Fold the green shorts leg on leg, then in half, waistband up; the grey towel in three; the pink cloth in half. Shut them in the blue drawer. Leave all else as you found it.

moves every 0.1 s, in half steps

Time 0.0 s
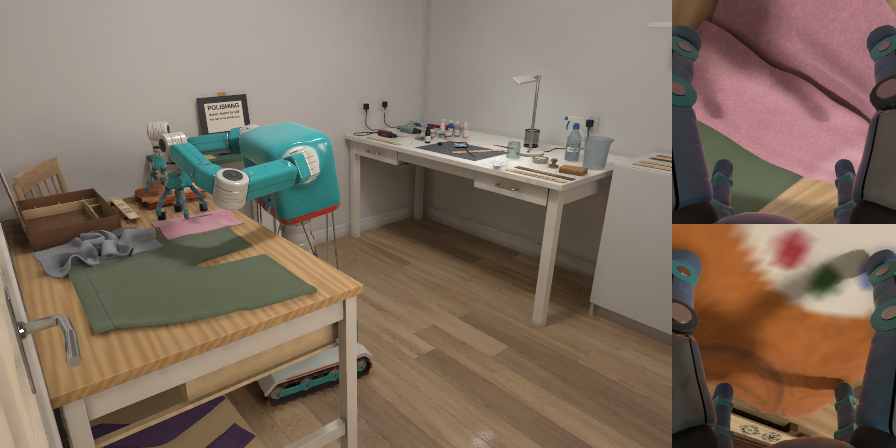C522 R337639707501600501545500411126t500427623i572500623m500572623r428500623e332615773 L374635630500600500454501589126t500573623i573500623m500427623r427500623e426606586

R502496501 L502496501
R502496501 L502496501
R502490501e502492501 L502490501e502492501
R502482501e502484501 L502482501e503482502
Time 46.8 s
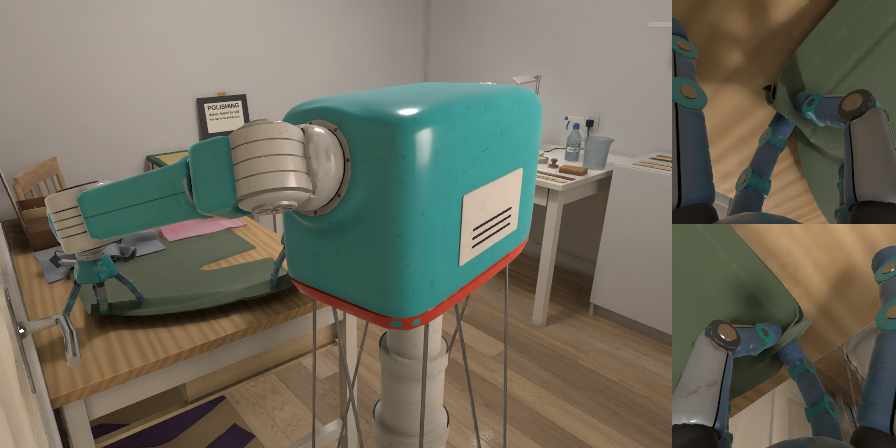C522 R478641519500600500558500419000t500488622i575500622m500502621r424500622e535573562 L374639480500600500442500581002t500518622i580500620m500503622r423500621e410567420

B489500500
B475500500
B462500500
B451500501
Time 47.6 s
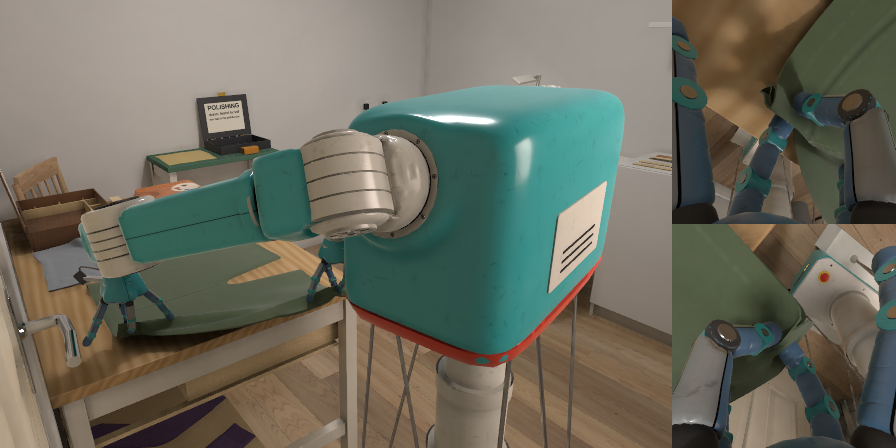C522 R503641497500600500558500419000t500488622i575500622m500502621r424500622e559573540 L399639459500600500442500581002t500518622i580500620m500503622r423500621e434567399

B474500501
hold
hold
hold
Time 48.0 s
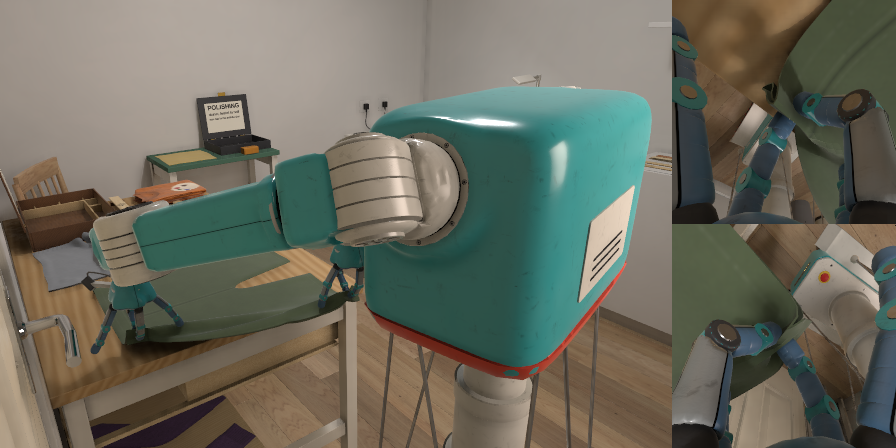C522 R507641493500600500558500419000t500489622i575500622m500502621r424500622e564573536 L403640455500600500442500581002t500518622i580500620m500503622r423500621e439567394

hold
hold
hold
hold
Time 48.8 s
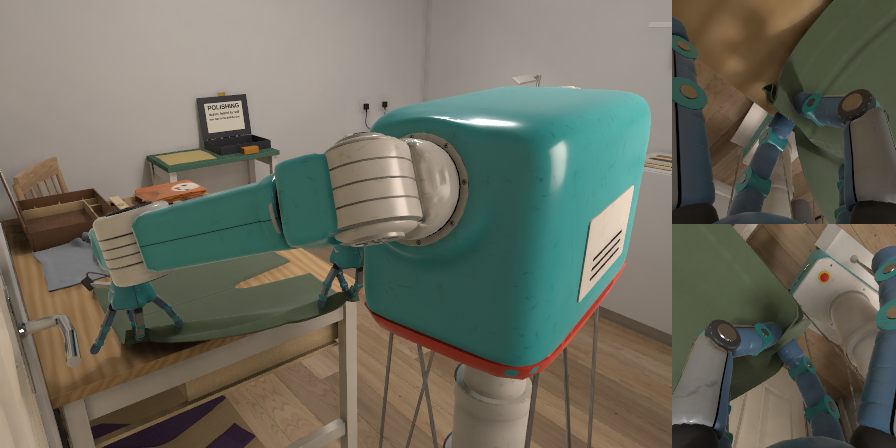C522 R507641493500600500558500419000t500489622i575500622m500502621r424500622e564573536 L403639454500600500442500581002t500518622i580500620m500503622r423500621e439567394

B498500500
R502498499 B490500500
L503496498 B476500500
B461500500
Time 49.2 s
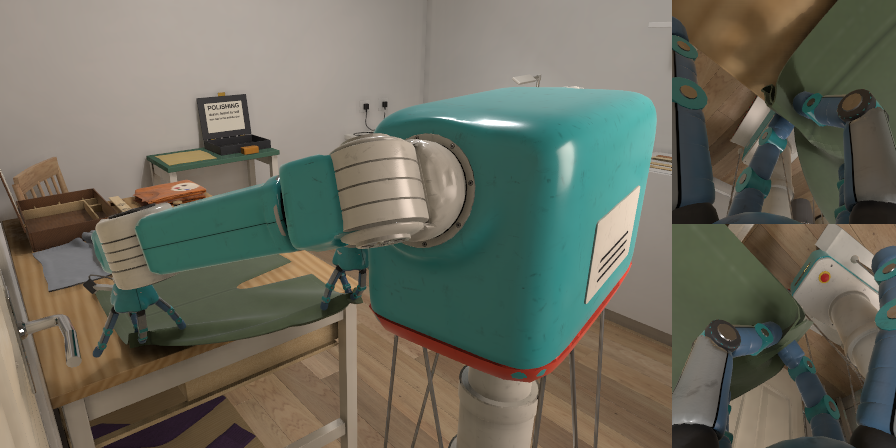C522 R509641491500600500558499419000t500488622i575500622m500502621r424500622e568573533 L405640453500600500442500581002t500518622i580500620m500503622r423500621e443566391

B451500501
B446500501
B447500501
B454500501
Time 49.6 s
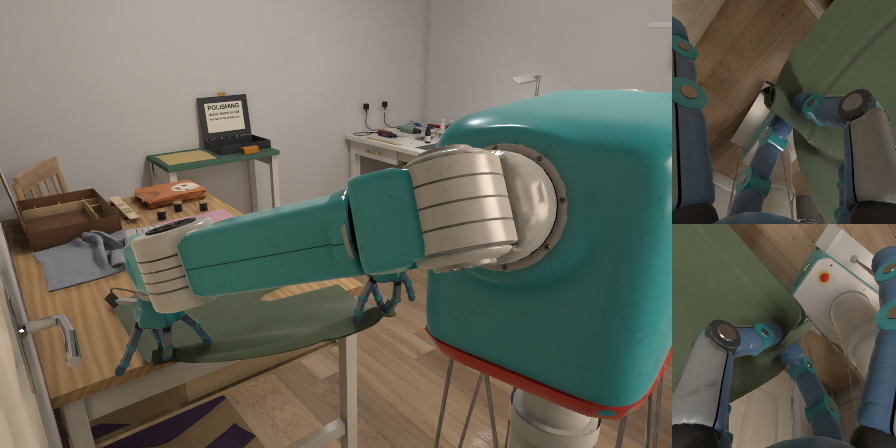C522 R527641475500600500558500419000t500488622i575500622m500502621r424500622e584573518 L423639436500600500442500581002t500518622i580500620m500503622r423500621e459567376

B465500501
B479500501
hold
hold
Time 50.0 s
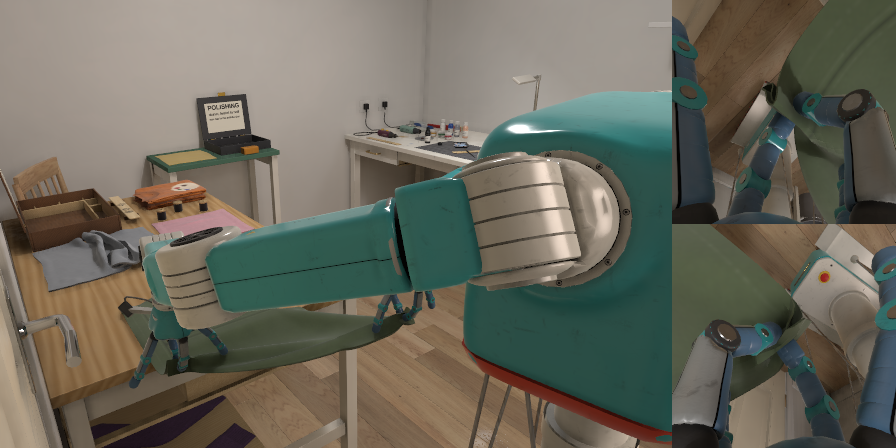C522 R535641468500600500558500419000t500489622i575500622m500502621r424500622e591573512 L431639430500600500442500581002t500518622i580500620m500503622r423500621e467567370

hold
hold
hold
hold
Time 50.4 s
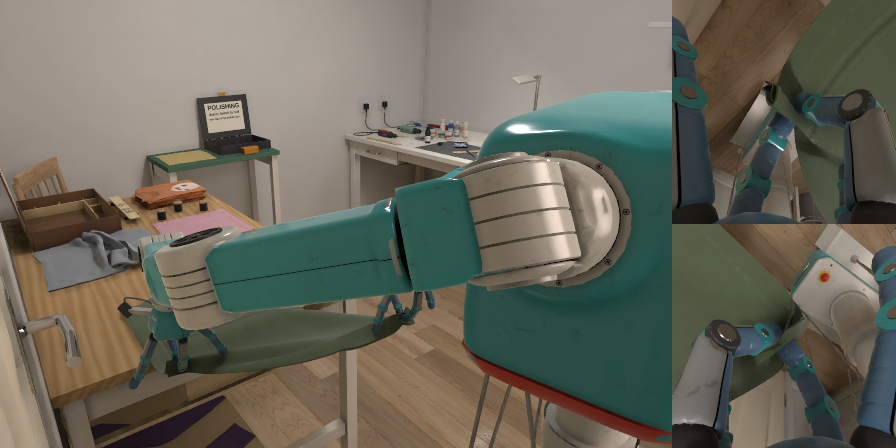C522 R535641468500600500559500419000t500489622i575500622m500502621r424500622e591573512 L431639429500600500442500581002t500518622i580500620m500503622r423500621e467567370

B500500500
hold
hold
hold
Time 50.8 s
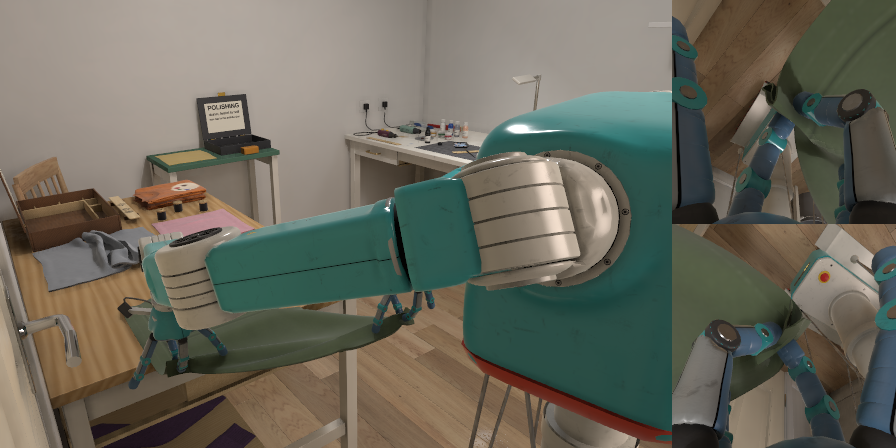C522 R535641468500600500559500419000t500489622i575500622m500502621r424500622e591573512 L431639430500600500442500581002t500518622i581500620m500503622r423500621e467567370

hold
hold
hold
hold
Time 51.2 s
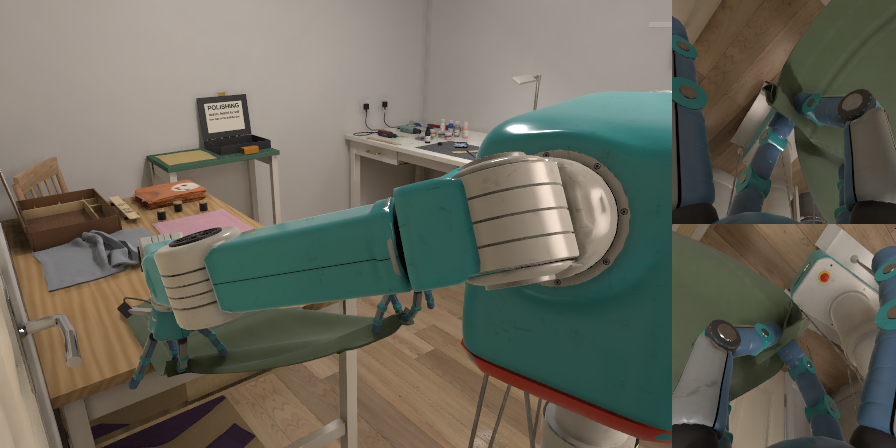C522 R534641468500600500559500419000t500489622i575500622m500502621r424500622e591573512 L431639430500600500442500581002t500518622i581500620m500503622r423500621e467567370

hold
R501480502 L502496499
R499462506 L503494500
R497448510 L503494500
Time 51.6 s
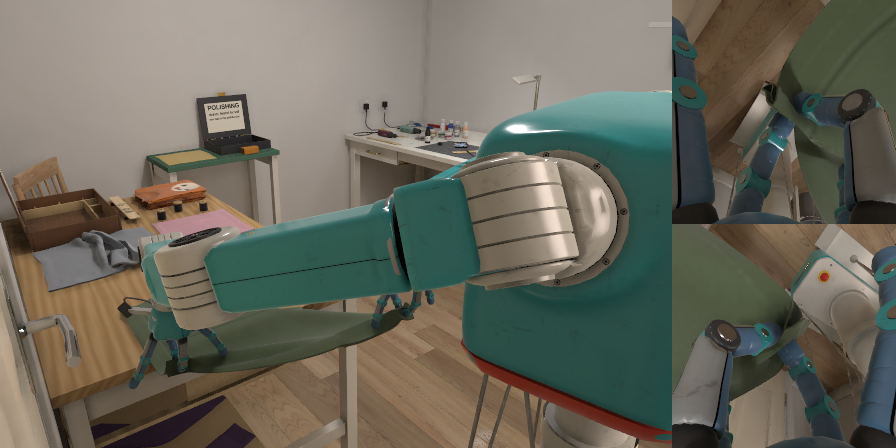C522 R534637469500600500558500419000t500489622i575500622m500502621r424500622e591571513 L431639430500600500442500581002t500518622i581500620m500503622r423500621e467566370

R495444511 L502494503
R494440516 L502494503
R491436521 L503492505
R490434524 L503492505
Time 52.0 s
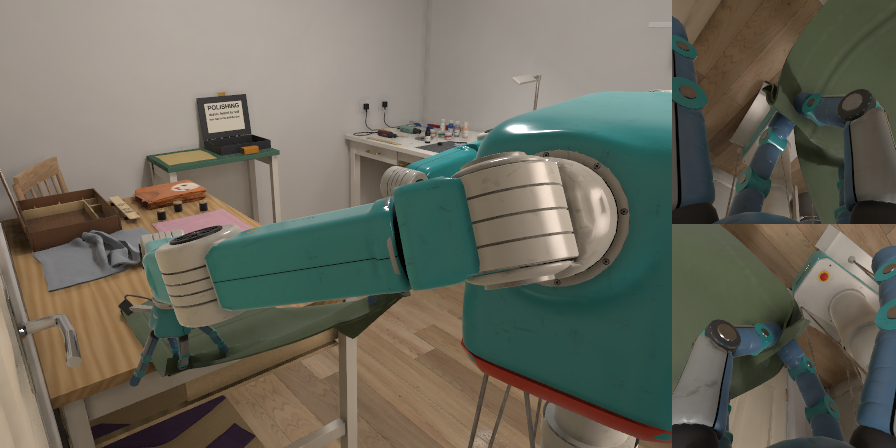C522 R533627472500600500558500419000t500489622i575500622m500502621r424500622e591564515 L431639431500600500442500581002t500518622i581500620m500503622r423500621e467566370

R488434528 L503492505
R486434532 L503490505
R484436536 L502490506
R481440538 L502490506
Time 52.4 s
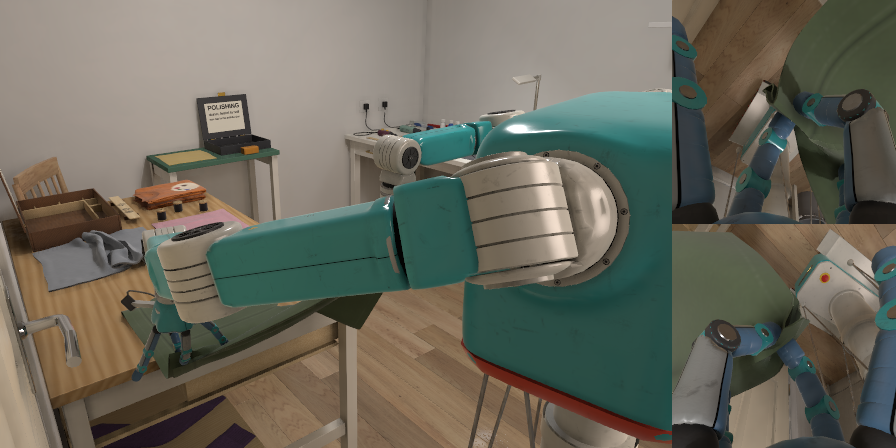C522 R529613478500600500558500419000t500488622i575500622m500502621r425500622e591556517 L432637432500600500442500581002t500518622i581500620m500503622r423500621e467566372

R480442544 L502490506
R478446548 L500490507
R477450551 L500490507
R477456551 L499490506
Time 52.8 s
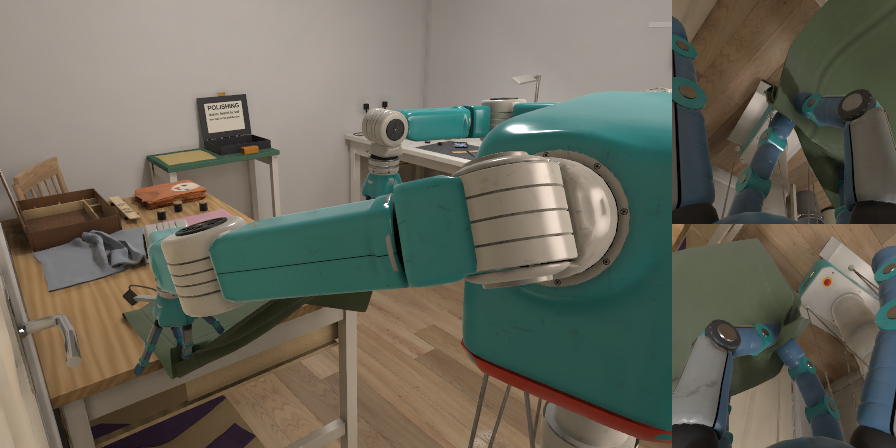C522 R524602488500600499559499419000t500488622i575500622m500502621r425500622e591550518 L432636434500600500442500581002t500518622i581500620m500503622r422500621e468565373

R479460550 L500492503
R483466544 L498494501
R485472538 L497496500
R493482525 L496496498
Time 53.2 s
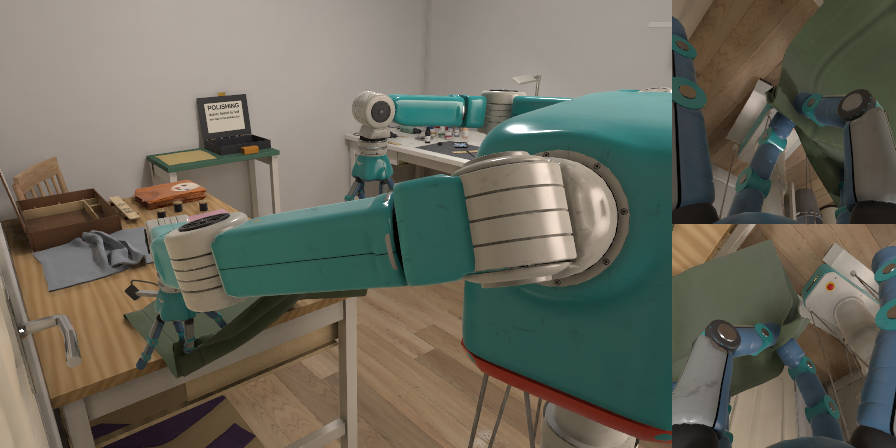C522 R519595498500600499559499419000t500489622i575500622m500502621r425500622e589546518 L433634436501600501442500581002t500518622i581500620m500503622r421500621e468564375

hold
hold
hold
hold
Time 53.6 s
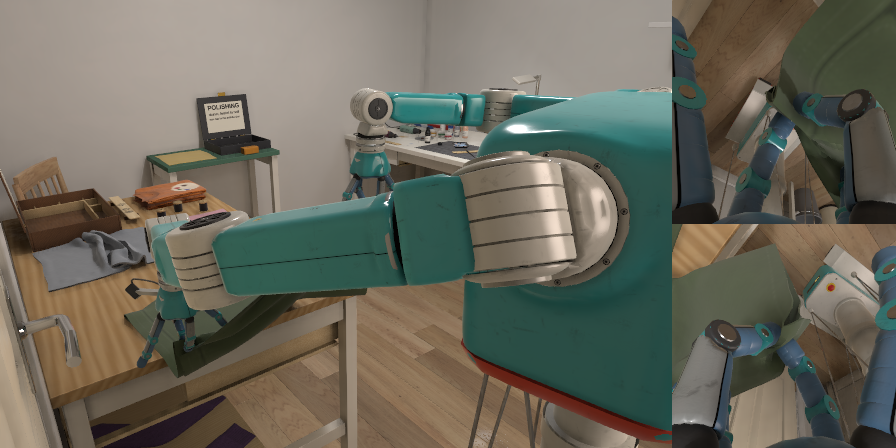C522 R518594499500600499559499419000t500489622i575500622m500502621r425500622e589545517 L433634437501600501442500581002t500518622i581500620m500503622r421500620e468564375

hold
hold
hold
B506500500
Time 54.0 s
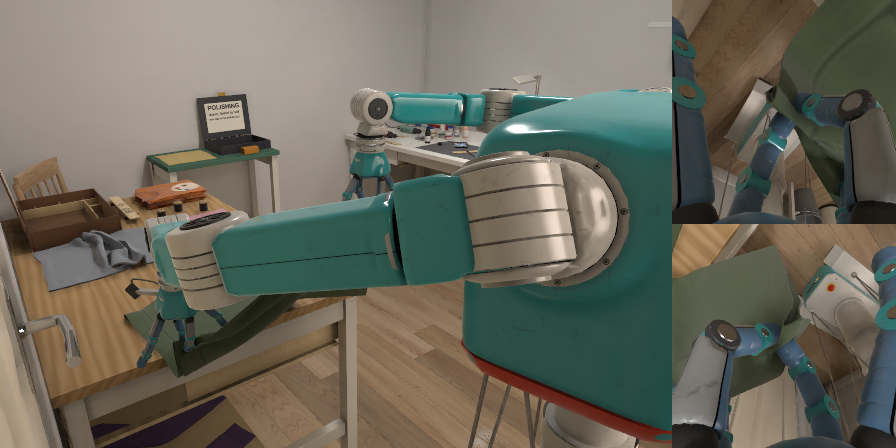C522 R518594499500600499559499419000t500489622i575500622m500502621r425500622e589545517 L433634437501600501441500581002t500518622i581500620m500503622r421500620e468564375

B517500500
B529500500
L489506495 B541500500
B551500500
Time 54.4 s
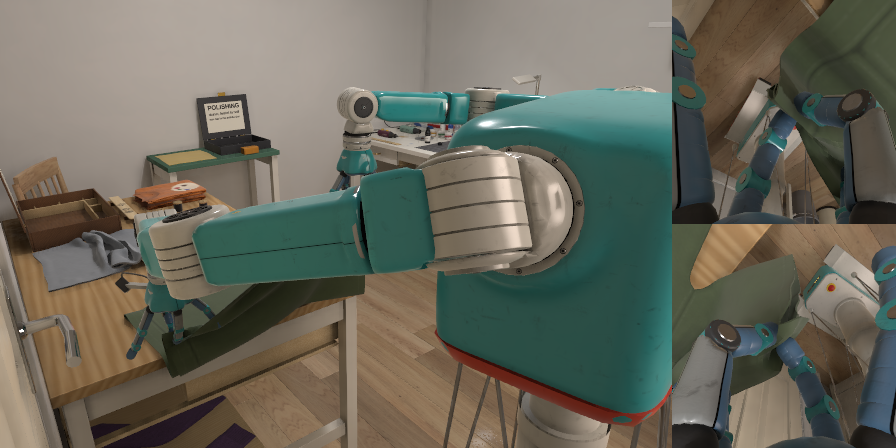C522 R510594507500600499559500419000t500489622i575500622m500502621r425500622e580545525 L424634444501600501442500581002t500518622i581500620m500503622r421500620e459564383

B558500499
B562500499
B564500499
B563500499
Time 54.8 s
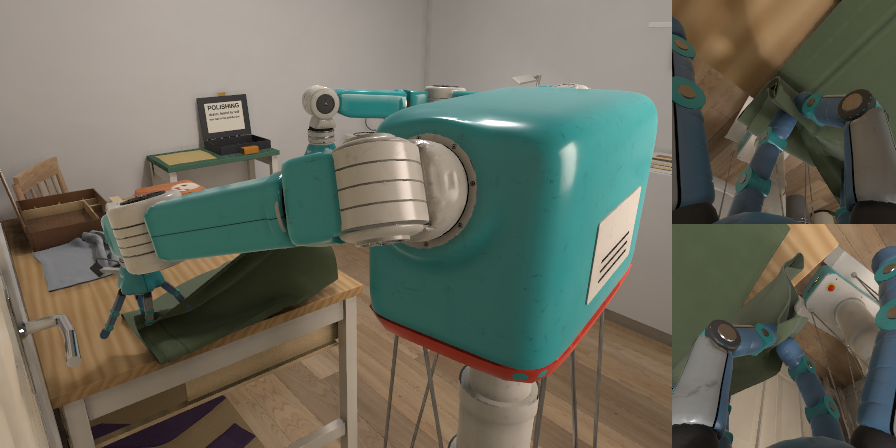C522 R490594524500600499559499419000t500489622i575500622m500502621r425500622e560545542 L404634462501600501442500581002t500518622i581500620m500503622r421500620e440564400

B558500499
B550500499
B540500499
B529500499
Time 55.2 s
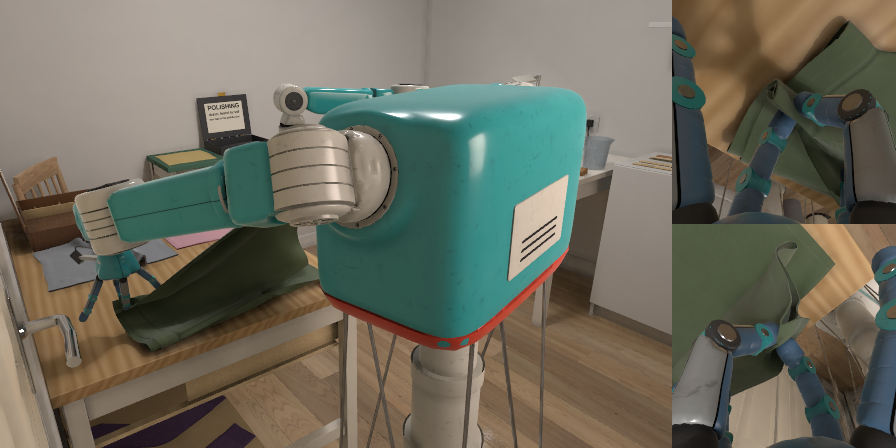C522 R475594538500600499559499419000t500489622i575500622m500502621r425500622e545545557 L389634475501600501442500581002t500518622i581500620m500503622r421500620e424564415

B516500500
hold
hold
hold
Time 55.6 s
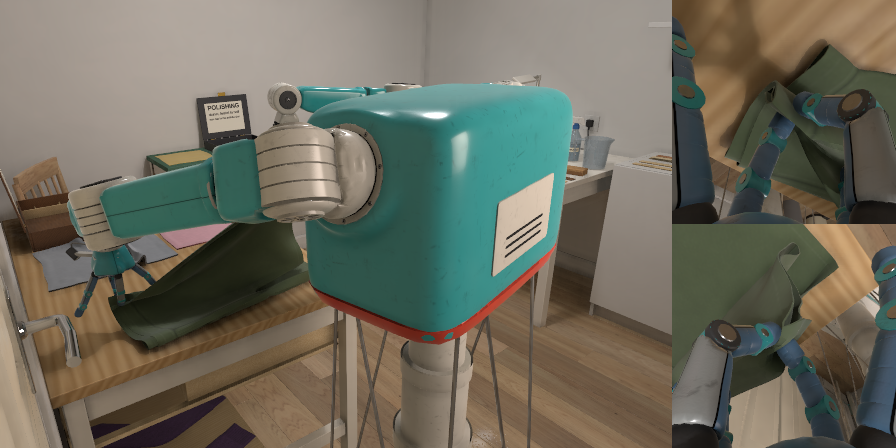C522 R471594541500600499559500419000t500489622i575500622m500502621r425500622e542545559 L385634479501600501442500581002t500518622i582500620m500503622r421500620e420564417

hold
hold
hold
R503496498500500500500 L503496498500500500500 B500500500
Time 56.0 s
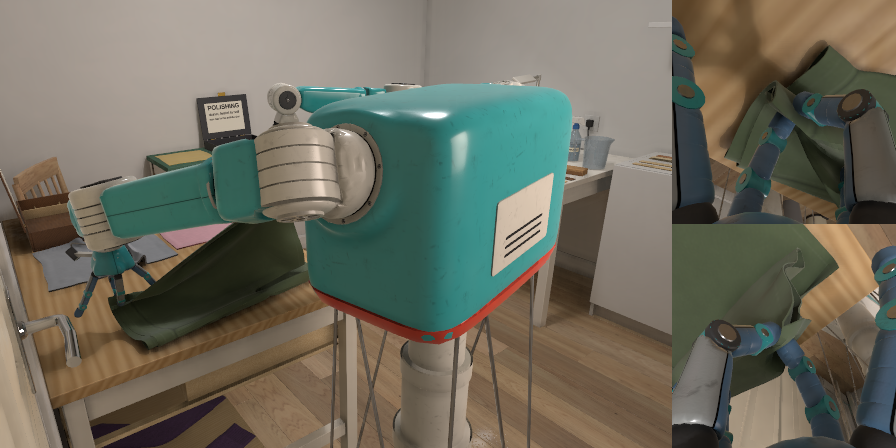C522 R471594541500600499559499419000t500489622i575500622m500502621r425500622e542545559 L385634479501600501442500581002t500518622i582500620m500503622r421500620e421564418

hold
hold
hold
hold
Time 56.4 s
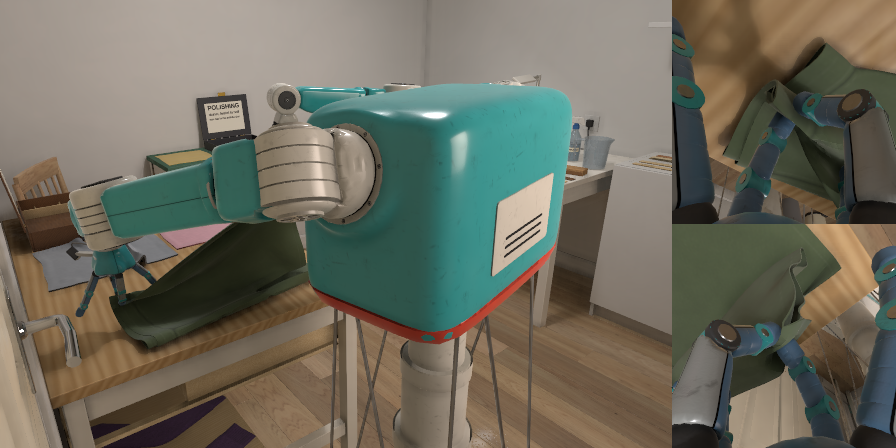C522 R471594541500600499559499419000t500489622i575500622m500502621r425500622e541546559 L386634480502600501442500581002t500518622i582500620m500503622r421500621e421564418

hold
hold
hold
hold
hold
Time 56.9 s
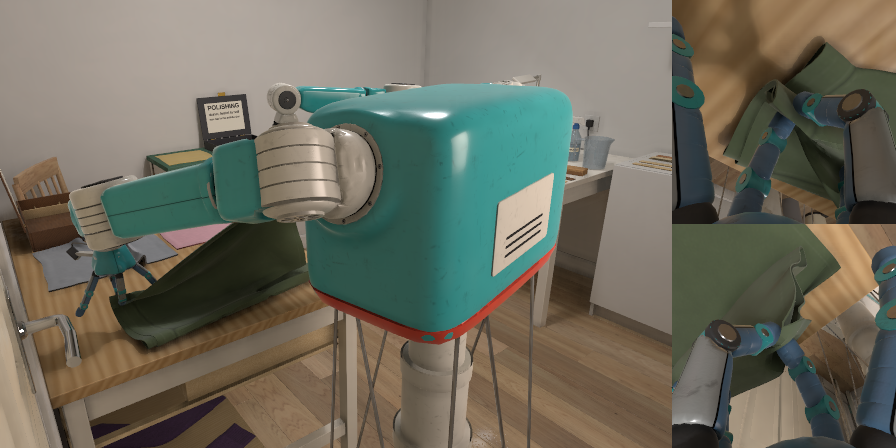C522 R471594541500600499559499419000t500489622i575500622m500502621r425500622e541546559 L386634480502600501442500581002t500518622i582500619m500503622r421500621e421564418

hold
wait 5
R515498489 L504494492
R526498479 L513490488
R535498467 L520488483
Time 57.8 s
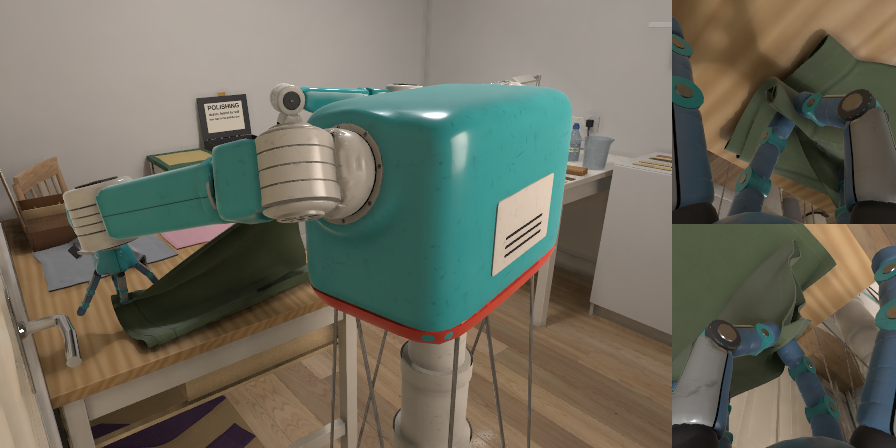C522 R473594539500600499559499419000t500489622i575500622m500502621r425500622e543546560 L387633479502600501442500581002t500518622i582500619m500503622r422500621e420564416

R541498461 L524486482
R544500458 L527486483
R546500457 L527486483
R544500456 L528484485
